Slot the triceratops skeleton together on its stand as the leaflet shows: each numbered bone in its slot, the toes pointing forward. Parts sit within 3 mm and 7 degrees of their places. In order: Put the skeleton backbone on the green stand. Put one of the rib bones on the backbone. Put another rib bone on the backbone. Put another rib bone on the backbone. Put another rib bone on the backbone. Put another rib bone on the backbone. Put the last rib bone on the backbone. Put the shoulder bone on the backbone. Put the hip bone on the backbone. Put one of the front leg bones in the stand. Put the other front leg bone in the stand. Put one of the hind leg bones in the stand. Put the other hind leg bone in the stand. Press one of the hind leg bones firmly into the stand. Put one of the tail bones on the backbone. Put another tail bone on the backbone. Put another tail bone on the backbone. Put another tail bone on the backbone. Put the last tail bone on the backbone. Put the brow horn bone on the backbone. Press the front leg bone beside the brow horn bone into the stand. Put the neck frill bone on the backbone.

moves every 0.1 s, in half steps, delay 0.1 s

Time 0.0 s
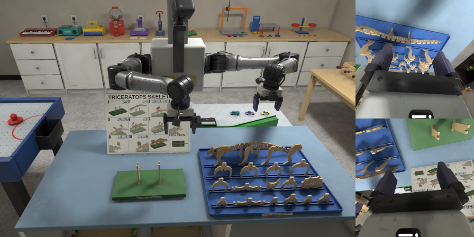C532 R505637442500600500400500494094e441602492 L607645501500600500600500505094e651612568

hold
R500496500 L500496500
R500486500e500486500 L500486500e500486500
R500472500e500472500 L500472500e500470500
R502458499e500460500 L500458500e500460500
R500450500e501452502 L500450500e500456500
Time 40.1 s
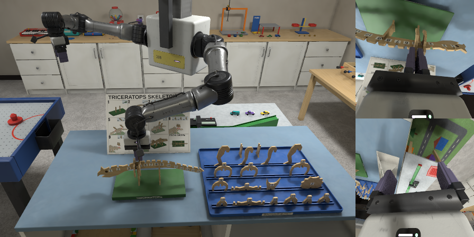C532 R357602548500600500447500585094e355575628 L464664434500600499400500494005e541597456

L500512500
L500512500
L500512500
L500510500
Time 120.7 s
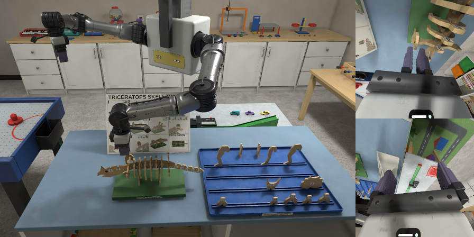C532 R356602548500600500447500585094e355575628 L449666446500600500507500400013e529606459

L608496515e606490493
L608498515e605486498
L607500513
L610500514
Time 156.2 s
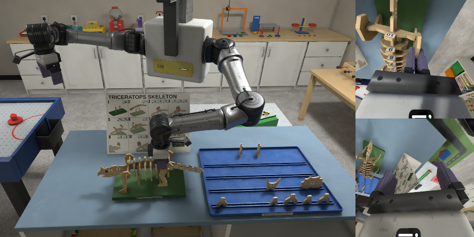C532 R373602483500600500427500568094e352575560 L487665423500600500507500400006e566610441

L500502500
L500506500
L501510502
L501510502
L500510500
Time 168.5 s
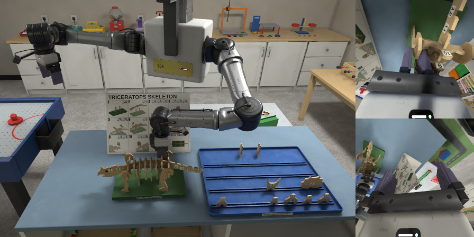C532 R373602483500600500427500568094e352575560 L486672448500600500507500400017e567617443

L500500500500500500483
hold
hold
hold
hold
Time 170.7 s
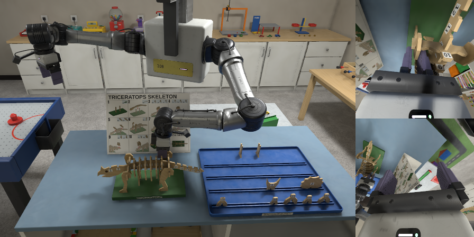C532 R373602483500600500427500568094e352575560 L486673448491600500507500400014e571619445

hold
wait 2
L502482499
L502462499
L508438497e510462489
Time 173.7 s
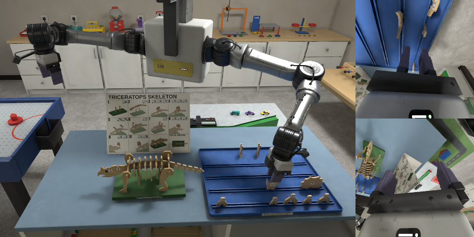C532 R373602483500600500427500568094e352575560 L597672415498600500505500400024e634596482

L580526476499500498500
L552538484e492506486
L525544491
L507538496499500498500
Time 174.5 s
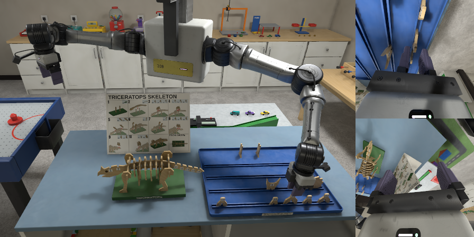C532 R373602483500600500427500568094e352575560 L615684410500600500505500400024e633599480

hold
L500502500
L500514500
L500528500
L500530500
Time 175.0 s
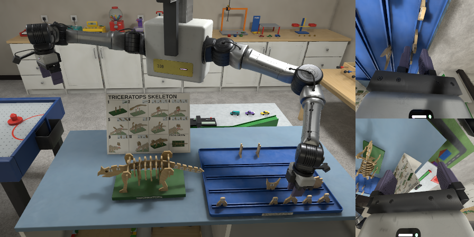C532 R373602483500600500427500568094e352575560 L615685410500600500505500400024e632599479

L499522498
L500512500
L500504500
hold
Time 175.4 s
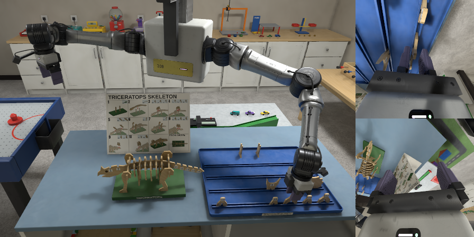C532 R373602483500600500427500568094e352575560 L615690410500600500505500400024e631602478

L500498500500502500476
hold
hold
hold
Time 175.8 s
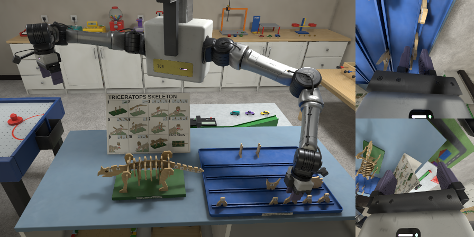C532 R373602483500600500427500568094e352575560 L615690410500600500504500400024e631602478

hold
hold
hold
hold
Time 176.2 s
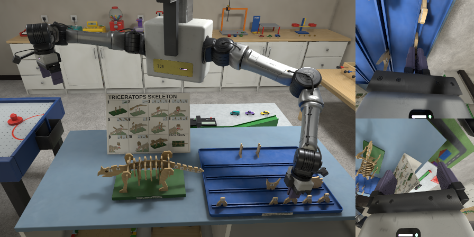C532 R373602483500600500427500568094e352575560 L615690410500600500504500400005e631602478

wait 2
L500484500
L497464499
L491440501500502500500
L480428505500508500500
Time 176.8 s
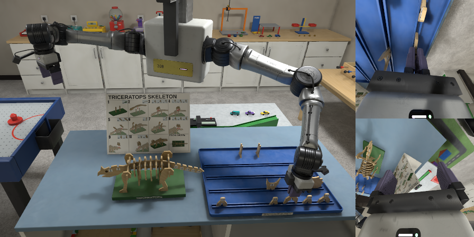C532 R373602483500600500427500568094e352575560 L615686410500600500504500400005e632600479

L454428510500518500500
L430440516500528500500
L411458520500534500500
L402474524501538502500
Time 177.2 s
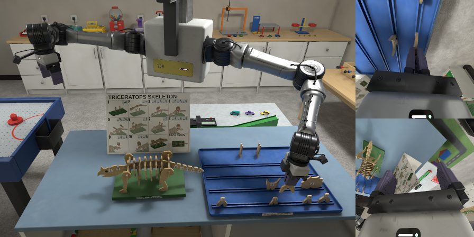C532 R373602483500600500427500568094e352575560 L606672412500600499493499400005e635596482

L399484523503540501500
L399484523500540500500
L399484523500540500500e479504471
L399484523501540502500
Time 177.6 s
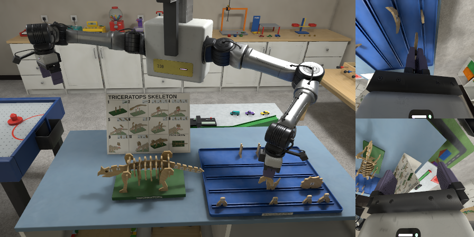C532 R373602483500600500427500568094e352575560 L585668416500600500465500406005e632597479

L398484521501540502500
L399484523500540500500
L399484523500540500500
L399482523501540502500
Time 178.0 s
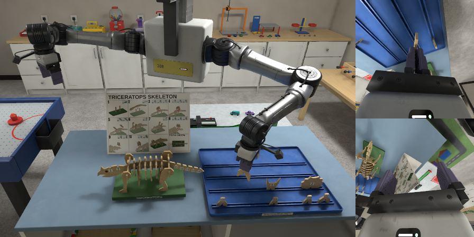C532 R373602483500600500427500568094e352575560 L564664421500600500440500420005e626598471

L399482523501540502500e450508451
L399482523500540500500e444504448
L399484523500540500500
L399484523500540500500
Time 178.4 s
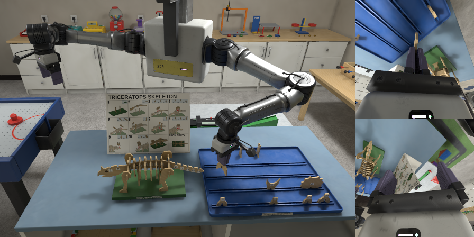C532 R373602483500600500427500568094e352575560 L544661426500600500420500441005e616600461

L399484523500540500500
L399482523501538502500
L399482523503538501500
L402484524500538500500
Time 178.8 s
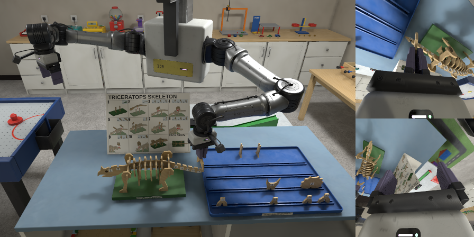C532 R373602483500600500427500568094e352575560 L523657431500600500406500466005e602603451

L409494521500536500500
L425506519500530500500e429504473
L451526512500520500500
L477538505500510500500
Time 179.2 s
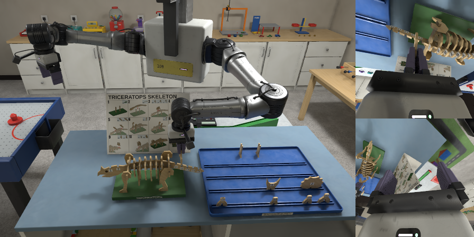C532 R373602483500600500427500568094e352575560 L504656436500600501400500490005e585604444

L494538501
L498526501
L500512500
L500506500
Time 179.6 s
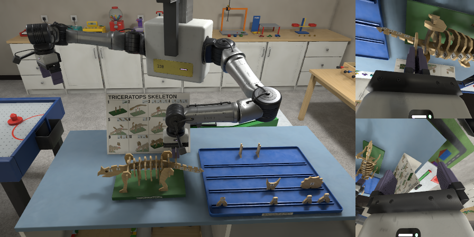C532 R373602483500600500427500568094e352575560 L501662436500600501400500495005e581607443

hold
hold
hold
L502502499
L502506499
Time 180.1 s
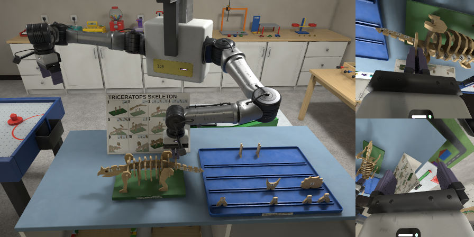C532 R373602483500600500427500568094e352575560 L501663436500600501400500495005e581608444

L501510502
L501510502
L500510500
L499510498
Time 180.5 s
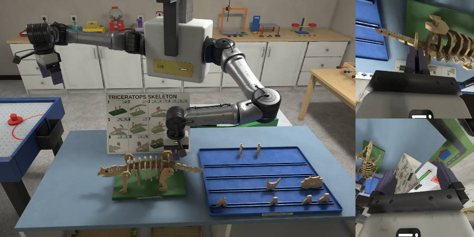C532 R373602483500600500427500568094e352575560 L501665436500600501400500495005e581609444

L500512500
L500510500
L500510500
L500510500
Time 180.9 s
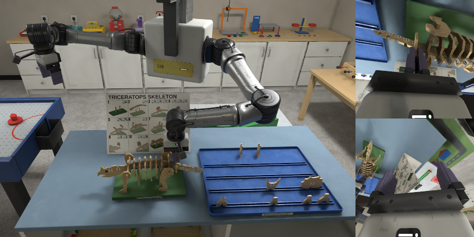C532 R373602483500600500427500568094e352575560 L501667436500600501400500495005e581610444

L500512500
L500512500
L500508500
L500506500
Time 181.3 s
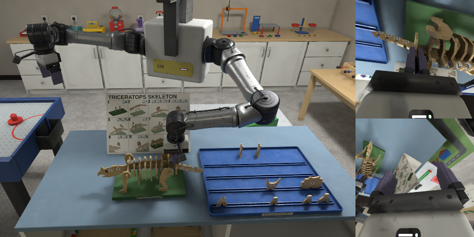C532 R373602483500600500427500568094e352575560 L501670436500600501400500495005e581611444

hold
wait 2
L500500500500500500510
L500500500500500500508
hold
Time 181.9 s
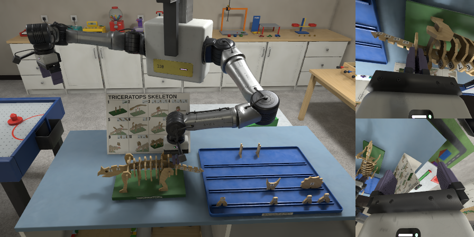C532 R373602483500600500427500568094e352575560 L501670436500600501400500495005e581611444

hold
hold
hold
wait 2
L500484500
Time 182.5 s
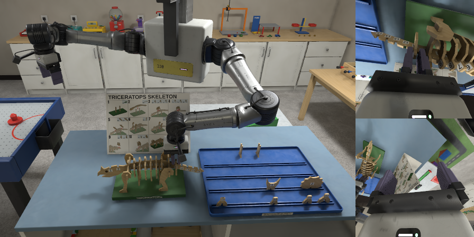C532 R373602483500600500427500568094e352575560 L501670436500600501400500495013e581611444

L502464499500498500500
L514446496500496500500
L532442494500490500511
L562462490500482500500
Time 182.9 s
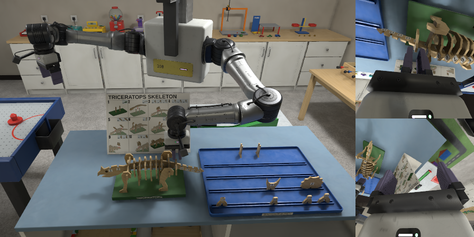C532 R373602483500600500427500568094e352575560 L503662436500600501400500493013e583608444

L586490487500474500500
L599510485500470500500e587486538
L601512484500470500500
L603512483500470500500
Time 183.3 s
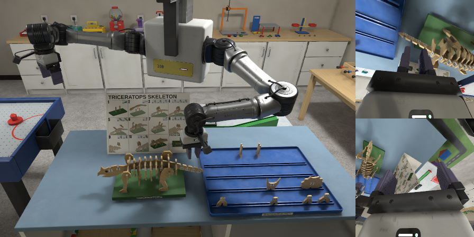C532 R373602483500600500427500568094e352575560 L520660433500600500403500474024e597605449

L603512483500468500500
L601512484500468500500
L598512484500470500500
L600512483500470500500
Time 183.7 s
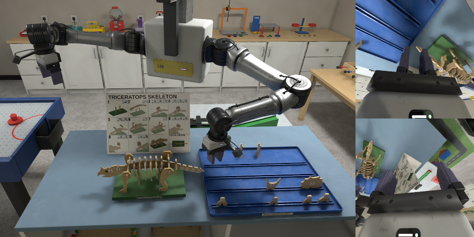C532 R373602483500600500427500568094e352575560 L541663430499600500411500453024e614602460

L600512483500470500500
L601512484500470500500
L601512484502470499500
L601512484501468497500
